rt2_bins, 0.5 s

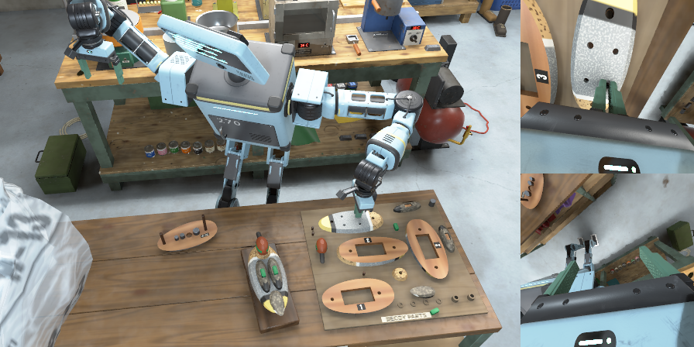R 308 -392 444, 0 0 -100, 0 -100 0, 110. L 319 491 34, 0 0 -100, -93 -36 0, 7. Base. Camera 1264 416 1221, -65 -19 -74, -27 96 -1

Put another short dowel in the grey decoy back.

0 128 128 128 128 128 128 0 128 128 130 128 128 129 204 128 128 128
